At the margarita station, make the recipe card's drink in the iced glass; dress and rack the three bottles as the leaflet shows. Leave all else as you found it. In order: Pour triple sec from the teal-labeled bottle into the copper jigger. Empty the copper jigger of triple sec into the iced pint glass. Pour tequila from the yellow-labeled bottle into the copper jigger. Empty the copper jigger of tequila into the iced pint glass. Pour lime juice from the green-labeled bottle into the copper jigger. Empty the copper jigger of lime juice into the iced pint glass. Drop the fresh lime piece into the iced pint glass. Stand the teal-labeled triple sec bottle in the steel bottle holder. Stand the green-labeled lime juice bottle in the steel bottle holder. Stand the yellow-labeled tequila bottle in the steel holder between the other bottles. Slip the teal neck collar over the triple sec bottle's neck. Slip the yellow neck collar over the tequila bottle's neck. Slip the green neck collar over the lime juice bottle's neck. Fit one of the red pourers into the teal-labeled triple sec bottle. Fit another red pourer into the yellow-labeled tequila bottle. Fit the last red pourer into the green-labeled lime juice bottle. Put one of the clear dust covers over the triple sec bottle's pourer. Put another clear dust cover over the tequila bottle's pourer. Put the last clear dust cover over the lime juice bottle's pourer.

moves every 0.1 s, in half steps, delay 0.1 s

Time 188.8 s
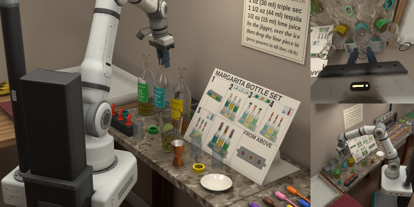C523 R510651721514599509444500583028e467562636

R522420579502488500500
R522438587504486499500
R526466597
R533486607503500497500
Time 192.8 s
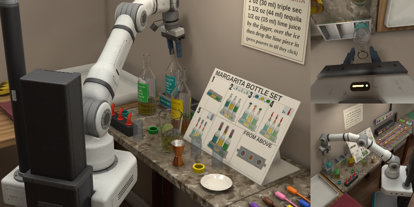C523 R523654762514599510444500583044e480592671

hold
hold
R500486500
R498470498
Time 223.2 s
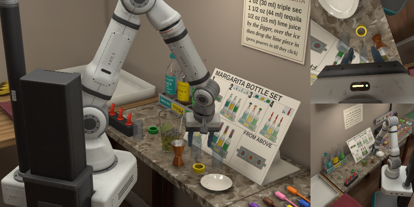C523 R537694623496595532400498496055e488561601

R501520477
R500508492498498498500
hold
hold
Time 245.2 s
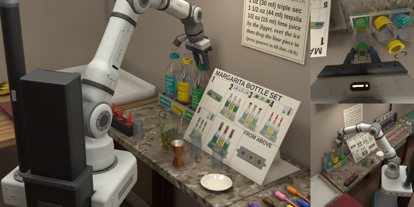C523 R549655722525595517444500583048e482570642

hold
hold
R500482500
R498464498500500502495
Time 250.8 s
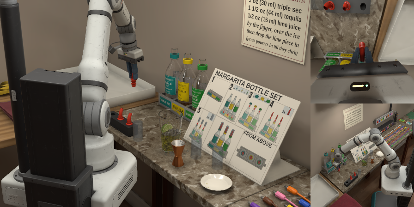C523 R480668735512599507432503573015e458568650

R587422560
R585420559502500502500
R583418559505500505500
R579416560508498508500
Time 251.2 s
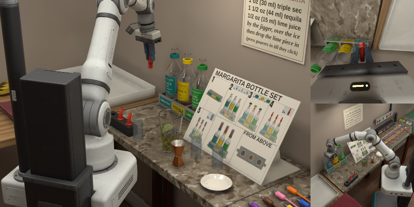C523 R498652748510599507432502574015e466574656

R577416558508498508500
R579424550506498501500
R578436538504498491500
R563454527502498489500
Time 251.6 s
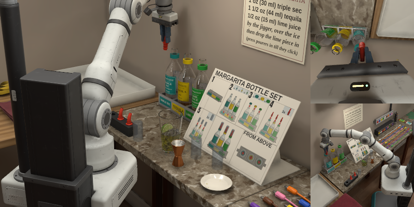C523 R512637757506599511431496573015e475584665

R545468517502498491500
R523484509501498494500
R507494503
hold
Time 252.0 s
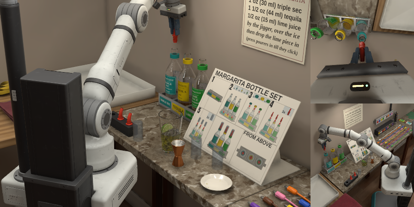C523 R522630761512598512430500572015e480593671

hold
R500514500500500502500
R500530502
R500540502501500504500
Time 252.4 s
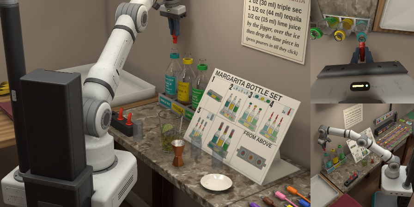C523 R522631762512598512430500572015e480593671

R500540500
R500536498
R500530498
R500520500
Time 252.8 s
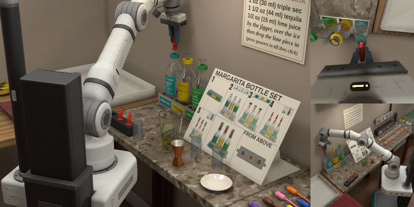C523 R522639762511599513430498571016e480591670

hold
hold
hold
hold
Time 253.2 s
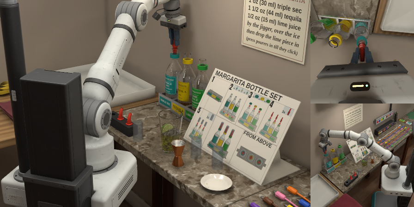C523 R522642762510599513430498571015e480591670

R500508500
R500518500
R500524500
R500522500
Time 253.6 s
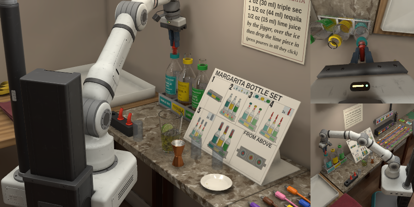C523 R522644762511599513430498571015e480591669

R500520500
R500524502
R500526502
hold
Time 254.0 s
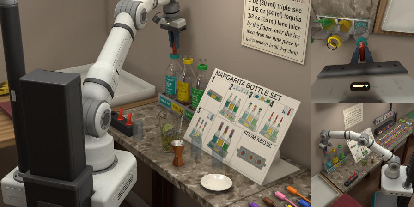C523 R522645762511598514430498571015e480590669

hold
R500532502
R500536502
R502536500
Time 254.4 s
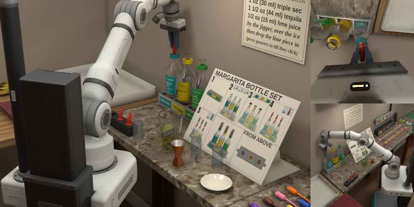C523 R522645762512598514430498571015e480590669

hold
hold
R500514502
R500496502
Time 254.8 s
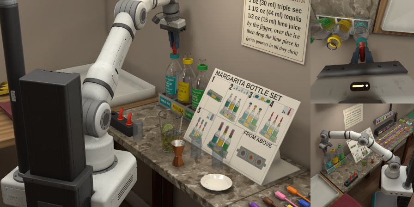C523 R522645762512598514430498571015e479590669

R500492502
hold
hold
R500492498
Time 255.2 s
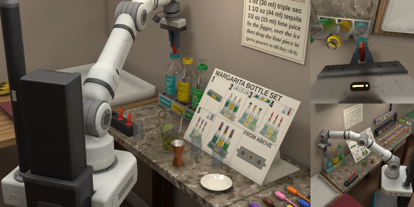C523 R522645762510599512430498571015e480591669

hold
hold
hold
R500500498
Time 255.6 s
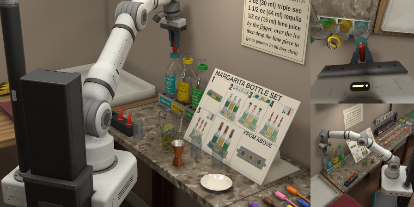C523 R522644762511599512430498571015e480591669

hold
hold
hold
R500498498
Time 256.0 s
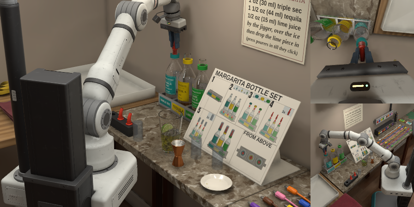C523 R522645762511599513430498571015e480591669

hold
hold
hold
hold
